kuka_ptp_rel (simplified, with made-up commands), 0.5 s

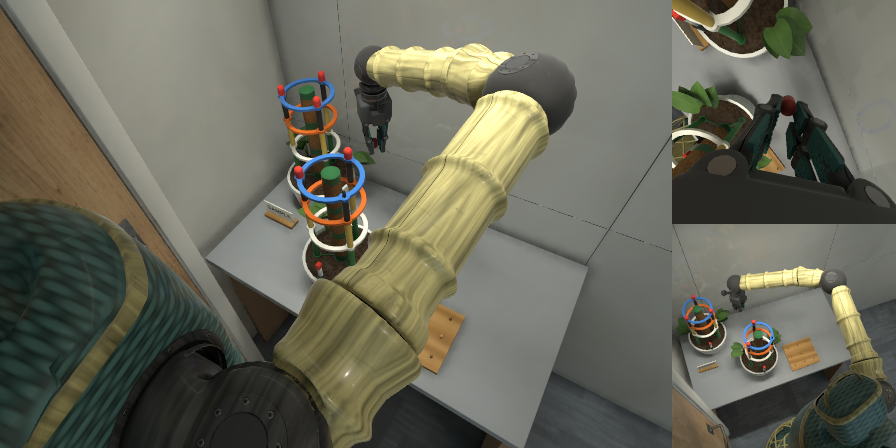R joints 98 21 63 76 -76 -68 18, 880 -51 313, 1 0 -100, 54 -84 0, 18. Torso joints 807. Base. Camera 37 -346 1051, 56 30 -77, 37 -93 -10

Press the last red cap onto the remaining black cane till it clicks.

PTP_REL {A1 8.08, A2 3.97, A3 1.83, A4 8.54, A5 2.94, A6 -5.03, A7 3.34}
GRIP(0.4)
